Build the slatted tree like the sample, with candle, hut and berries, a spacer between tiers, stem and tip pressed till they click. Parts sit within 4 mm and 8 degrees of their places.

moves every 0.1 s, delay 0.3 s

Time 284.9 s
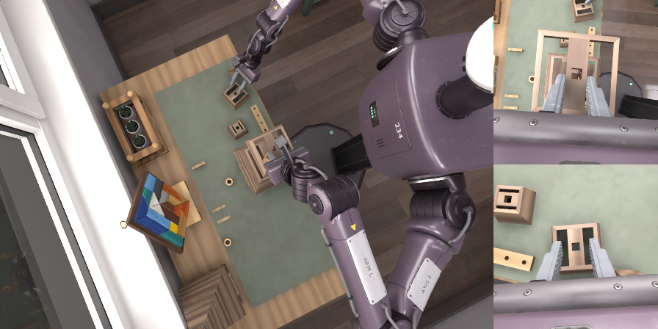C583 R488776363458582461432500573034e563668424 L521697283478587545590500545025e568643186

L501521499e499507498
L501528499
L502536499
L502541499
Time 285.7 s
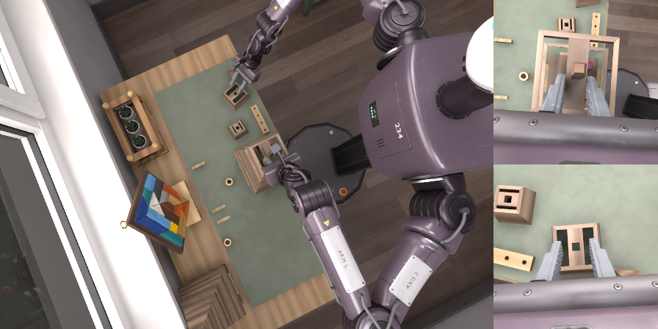C583 R488776363458582461432500573034e563668424 L520723283478587544589500545025e566653185

L501506499e498500502
hold
hold
hold
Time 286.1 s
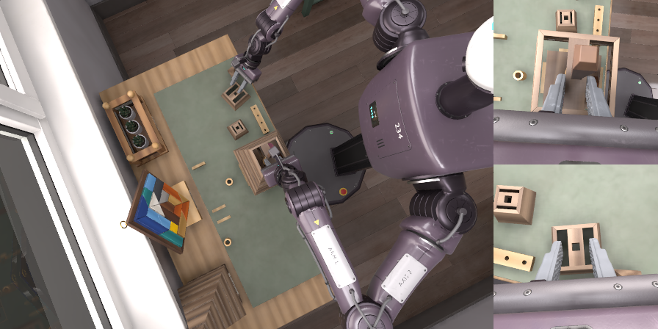C583 R488776363458582461432500573034e563668424 L520732283478587544589500545025e565659185

hold
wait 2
L504488495
L506477490
L506471487
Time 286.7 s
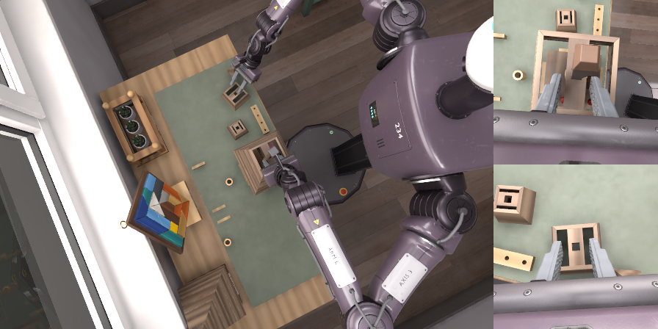C583 R488776363458582461432500573034e563668424 L520732283479587544590500545036e565659186

L504473483500498501512
L495486472501494502500
L486502462502490502500
L480514457503488502500
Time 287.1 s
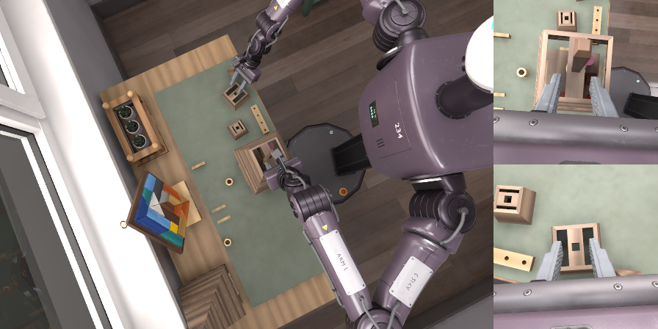C583 R488776363458582461432500573034e563668424 L522724280478587544589500545036e569655183

L477519455503487503500e528509488
Re497498499 L478521456502486503500e525507489
L478520456502486503500
L478520457503486503500
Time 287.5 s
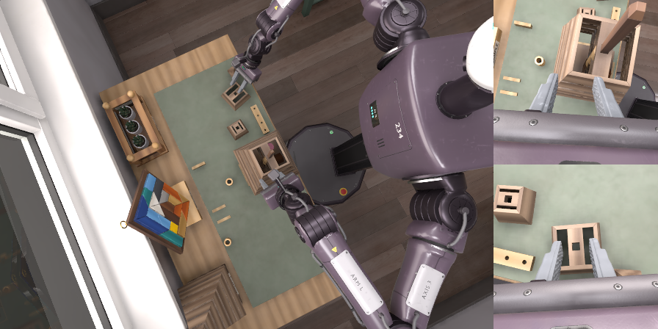C583 R489776363458582461432500573034e563668424 L517723265470585543583501556048e582657176

L478521456503486504500
L478520455502486504500
L478520456502487503500
L478520457503487503500
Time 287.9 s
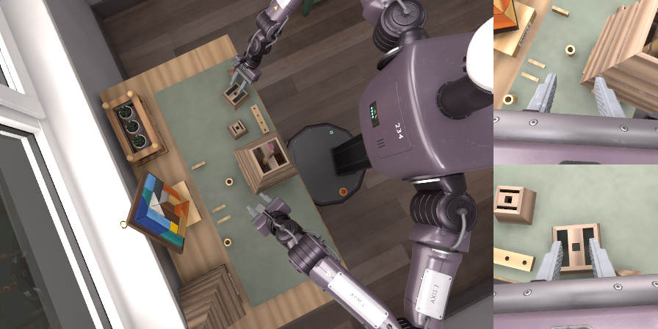C583 R488776363458582461432500573034e563667423 L506732246458582538569501572048e592661172

L478520456503486504500
L478520455502486504500
L479521457502487503500e492504502
L483527465502489503500
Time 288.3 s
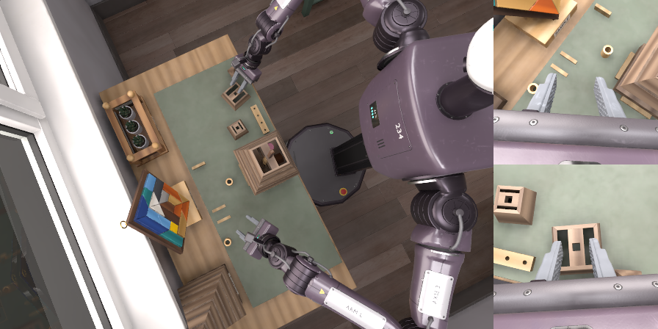C583 R488776363458582461432500573034e563667423 L496742226447579532553501585048e597664171

L488533475501492502500
L495541488501496501500
L498545498
L500547501
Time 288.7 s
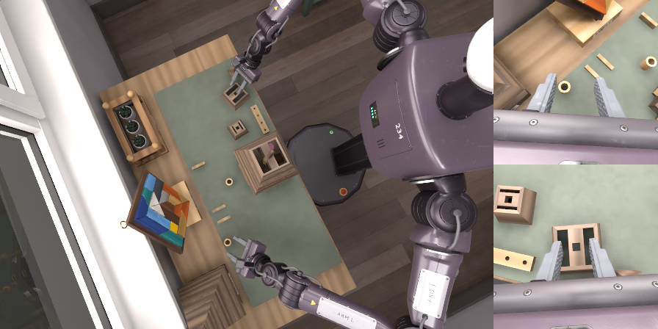C583 R489776363458582461432500573034e563667423 L487752207438575523535500593048e595667171

L499542502
L490526505e478514512
L483510508
L486500506
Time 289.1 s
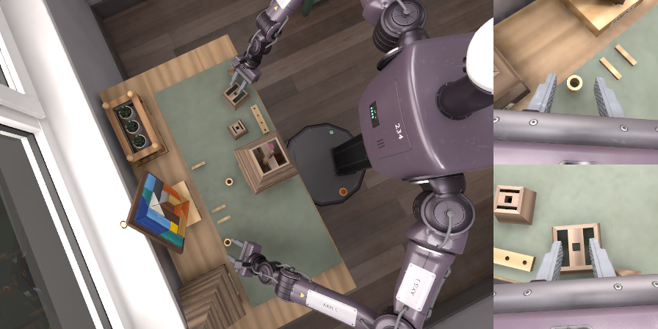C583 R488776363458582461432500573034e563667423 L485769204437574522532500595048e589675174

hold
hold
hold
L501507499
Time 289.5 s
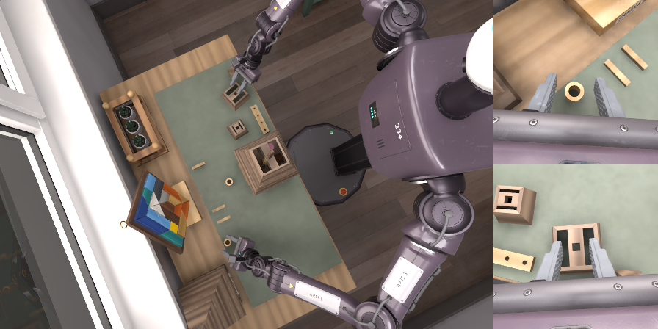C583 R488776363458582461432500573034e563667423 L479779206436574522532500595048e581679178

L501515499
L501520500
L501521500
L501519500
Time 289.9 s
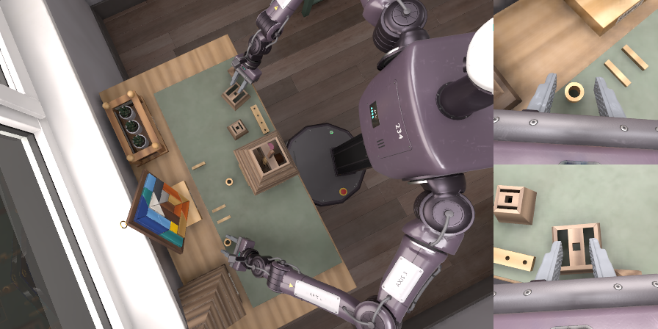C583 R489776363458582461432500573034e563667423 L479780206436574522532500595048e581680179

L501514500
L501507500
hold
hold
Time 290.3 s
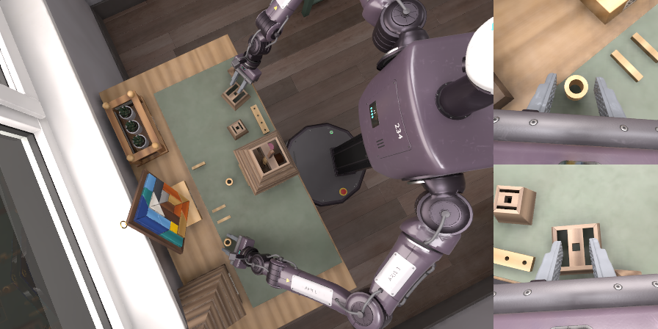C583 R488776363458582461432500573034e563667423 L479790206437574522532500595048e578685182

L501499500500499500460
L501499500500499500460
L501499500500500500460
hold
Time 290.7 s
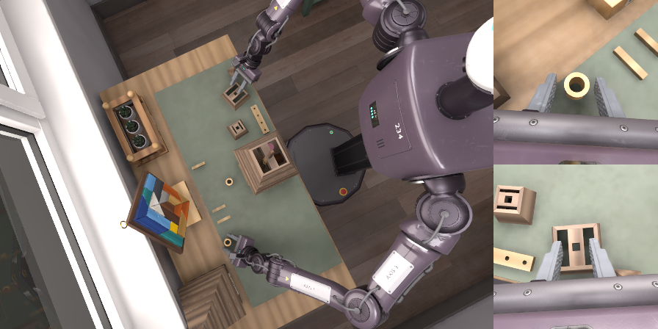C583 R488776363458582461432500573034e563667423 L479792206436574522532500595048e578687183

hold
L501500500500500500463
hold
hold
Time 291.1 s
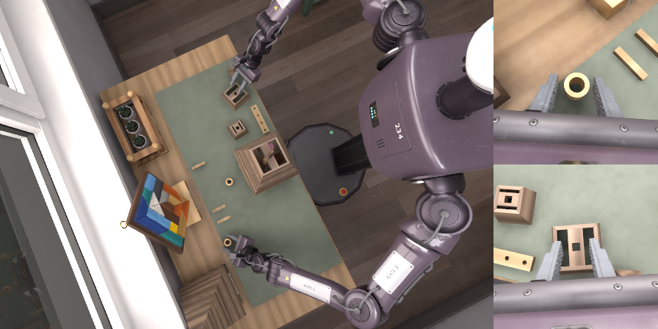C583 R488776363458582461432500573034e563667423 L479792206436574521532500595037e578687183

L501497500
L502486501
L502473503500502500500e505482491
L506464512500505500500e507477489
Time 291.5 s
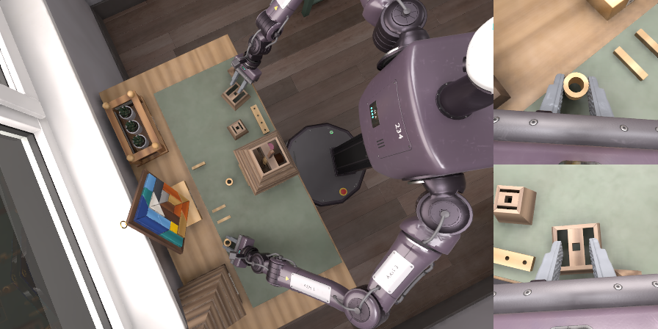C583 R489776363458582461432500573034e563667423 L479792206436574521532500595029e578687183

L511460521500509500500
L514459527500512500500
L515459530500513500500
L515460532500514500500
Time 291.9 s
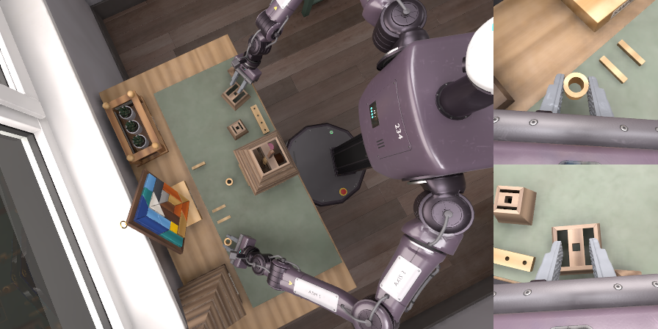C583 R488776363458582461432500573034e563667423 L481780210438574524537500593029e581680179

L516460532500514500500
L516460532500514500500
L516460531501514500500e503484497
L516460531501514500500
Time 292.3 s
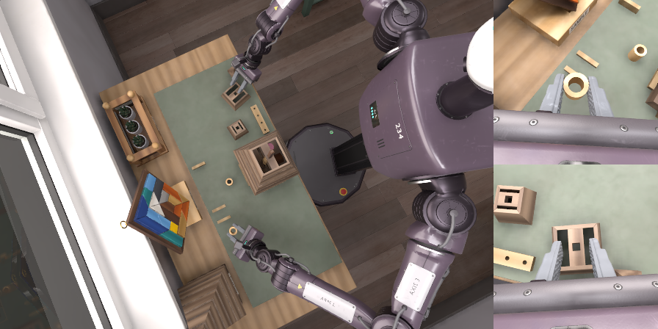C583 R489776363458582461432500573034e562667423 L487762223444574536554501584029e587672174

L516460531500514500500
L516460531500514499500
L516460531500514499500
L517460531500514500500
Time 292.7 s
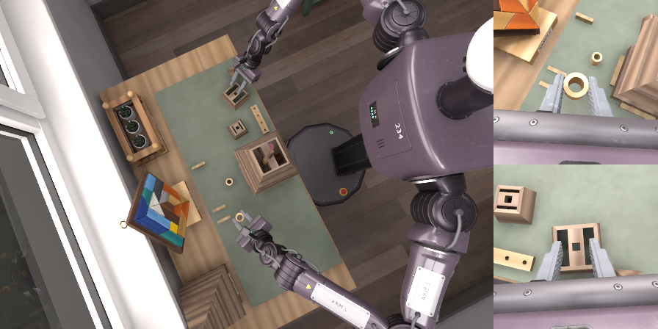C583 R489776363458582461432500573034e563667423 L494744237452574547571500571029e590665173

L517461530500514500500
L517461530500513500500e490486503
L517460531500513500500e487483506
L517460531501514500500
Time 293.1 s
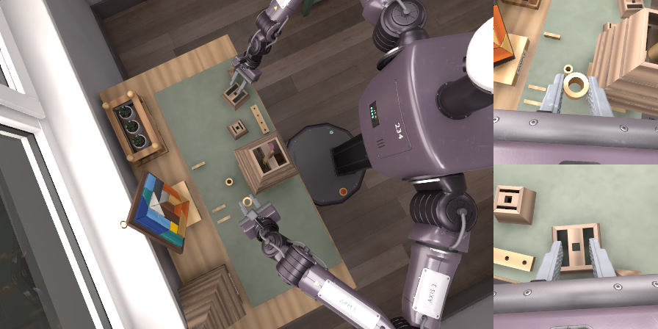C583 R488776363458582461432500573034e563667423 L501727251463575556584500554029e590661173

L517460530501514500500
L517461530500514500500
L518463531500514500500
L520472536500514500500
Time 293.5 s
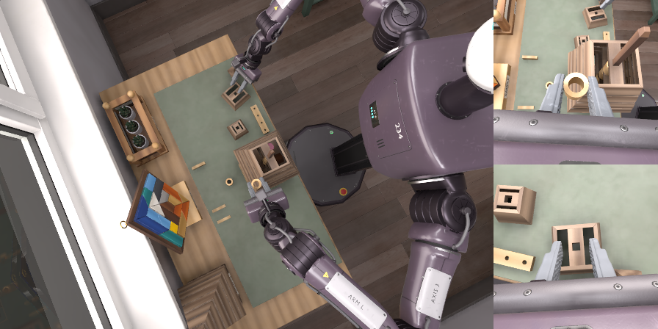C583 R489776363458582461432500573034e563667423 L508709264475574562593500536029e586654174

L521484539500514500500
L517498531501511500500
L512507519501506500500e488500508
L507507508501503500500e494500504
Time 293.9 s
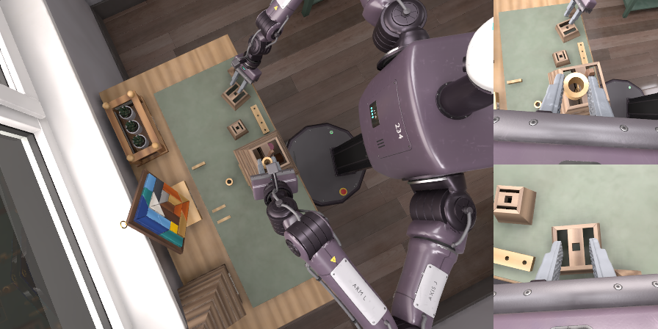C583 R488776363458582461432500573034e563667423 L515696280489575566599501515029e578648178

L503502501500501500500
hold
hold
R502507499 L501500499
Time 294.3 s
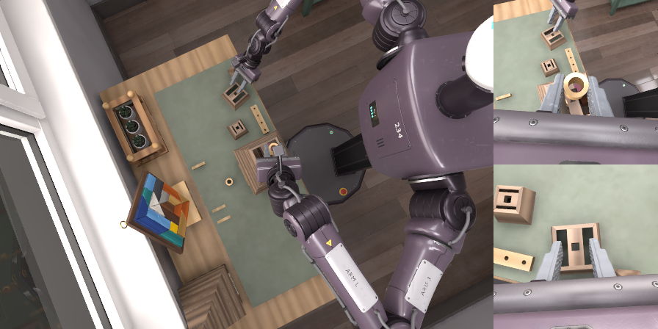C583 R488776363458582461432500573034e563667423 L519698287495574567600500507029e572647182

R502515499 L501502499
R502520499 L501506498
R502521498 L501510498
R502519499 L502517499
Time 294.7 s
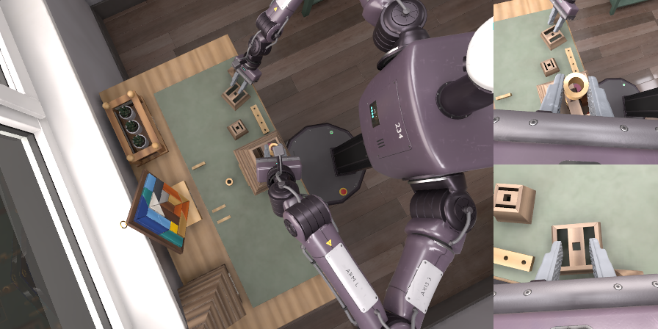C583 R489778362459582461432500573034e562668423 L519698287495575566600500507029e572647182

R501514500500501501466 L502524499
R501508500 L502532499
L501537499
L501536499e495512503
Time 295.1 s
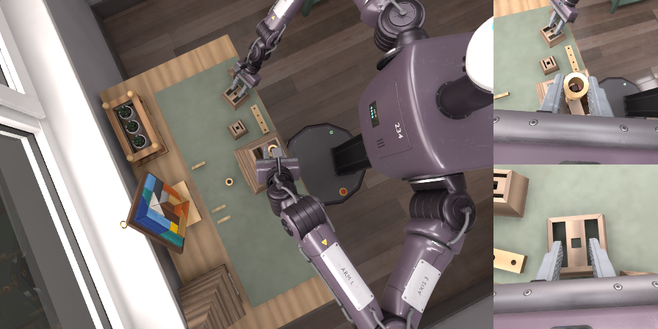C583 R489787362458582461432500573034e557671420 L519704287496575567600500507029e571649182

L501531499e495508504
L501523499500500500500
L502515499500500500511
L501507499
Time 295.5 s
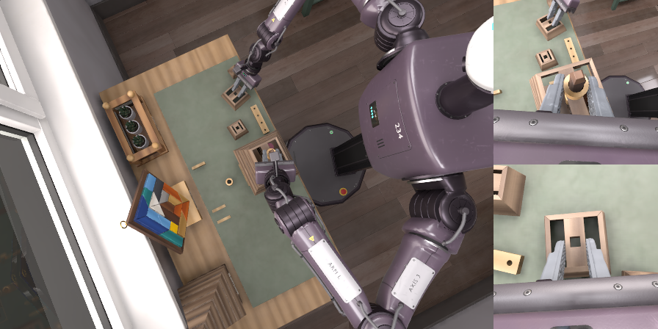C583 R489789362457582461432500574025e557673419 L519720287496575567600500507029e570655182

hold
L502500499
hold
hold
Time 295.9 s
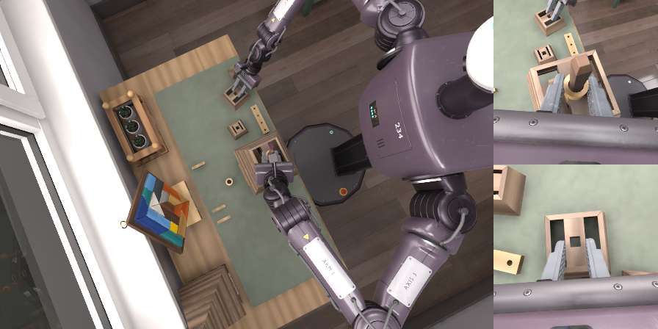C583 R489789362458582461432500574025e556673419 L519726287496574567600500507029e569658183

L501499499
hold
hold
hold
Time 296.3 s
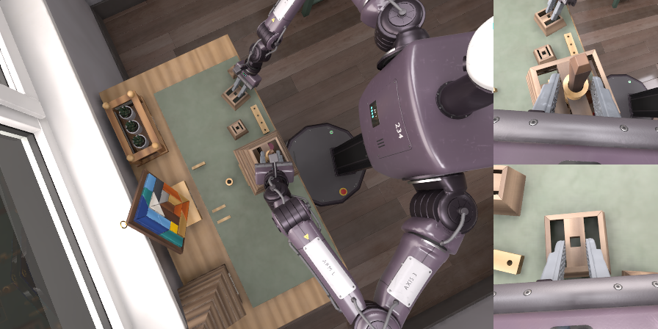C583 R489789362458582461432500574025e556673419 L519726287496575567600500507040e569658183

R502486498 L502495489
R502472496500498500500 L503490477
R505461489500494500500 L504487471
R508456481500491500500 L504487469
R510455476500488500500 L503487470
R510456474500486500500 L501489470500500500508
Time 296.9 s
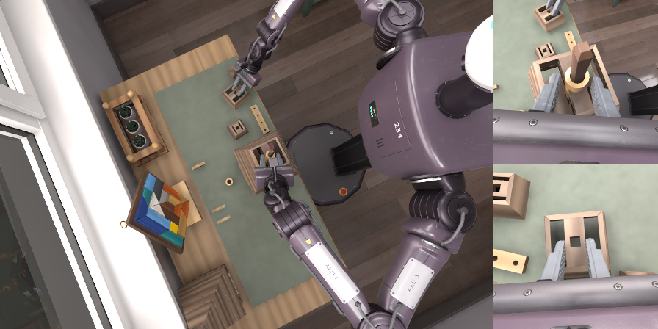C583 R489783362458582460431500573025e559670421 L519724283496575566600500507040e573657180

R510456473500485500500 L493497469500498500500
R510456472500485500500 L485507470500497500500
R511456472500485500500 L476520475500495500500
R511457472500485500500 L468530482500493500500e485505507
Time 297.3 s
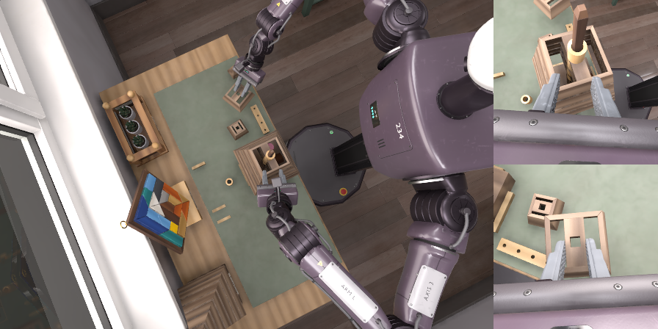C583 R493764352465582454420500560025e566665425 L520718269495574567600500507040e583655175

R511457473500485499500 L465535486500493500500
R511456473500485499500e486489495 L465536488499493500500
R511456473500485500500e484486494 L468538492499492500500
R512456473500485500500 L471540497500492501500
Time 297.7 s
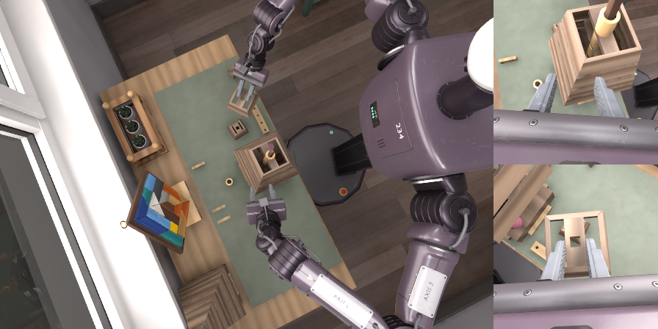C583 R497745340476582447408499540025e566662425 L510726258491574566599500514048e582657175

R513456473500485500500 L475543504500492501500
R512455473500485500500 L478544511500492501500
R511456474500485500500 L481544516500492501500
R511457474500486500500 L484544520500492500500e480525522
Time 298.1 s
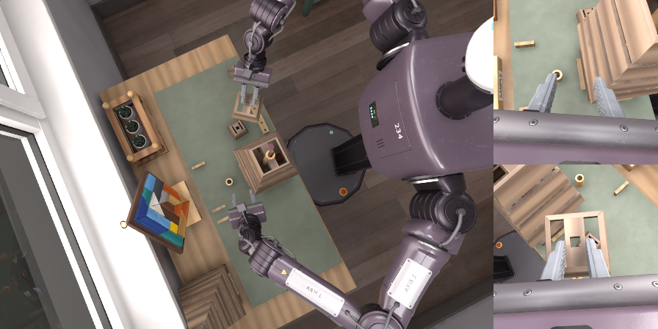C583 R502726329489582444402500518025e561657423 L495743255484574565597500525048e573663180

R512457472499485500500 L487543522500492500500e480525524
R513459470499484500500 L488541522500492501500
R515468465500484500500e474477472 L490534519500494501500
R517477458500484500500 L493524514500495500500
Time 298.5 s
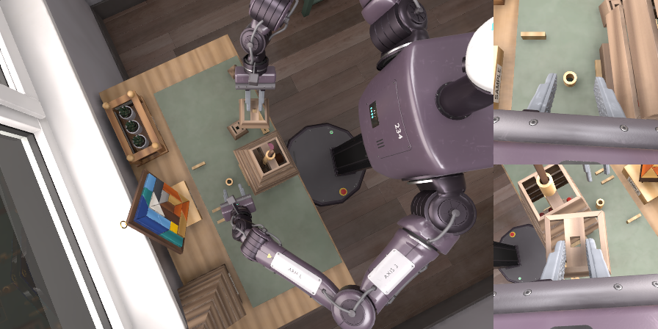C583 R507706317502582443400499496025e552650417 L486763261477574563594500535048e564674188

R518487454500485500500 L497512507
R518496455500486500500
R514505466500489500500
R510510479499493500500
